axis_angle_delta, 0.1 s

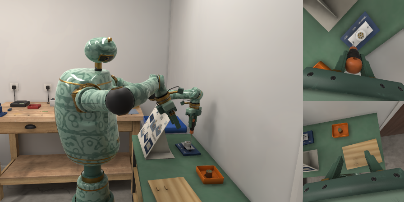R 439 -200 353, 46 12 -88, 25 -97 0, 59. L 590 264 202, -3 5 -100, 70 72 1, 32. Base. Camera 343 -1260 686, -2 98 -21, 100 2 4

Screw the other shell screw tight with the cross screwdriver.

right position: -0.1 0.0 0.0
left position: 0.0 -0.1 0.4; rotation: 0.00 0.00 1.00 11.0; gripper: 0.0
base: 0.0 0.0 0.0
